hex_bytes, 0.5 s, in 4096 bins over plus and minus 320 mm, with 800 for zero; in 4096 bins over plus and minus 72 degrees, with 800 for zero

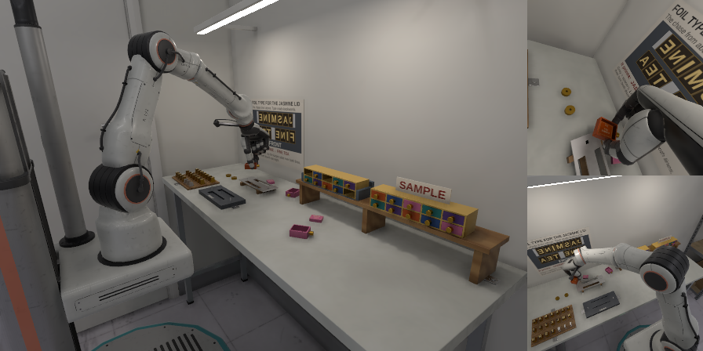R -55 318 1302, 10 100 -1, 28 -1 96, 20, tips 22 38 176, 22 95 178, 9 64 90, -14 60 80, -31 59 72. Base. Camera 405, -1 28 96, 100 4 0

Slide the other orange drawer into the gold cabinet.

6F36797A1851809AEEF5E800800800800800800800800800800800800800800800800800800
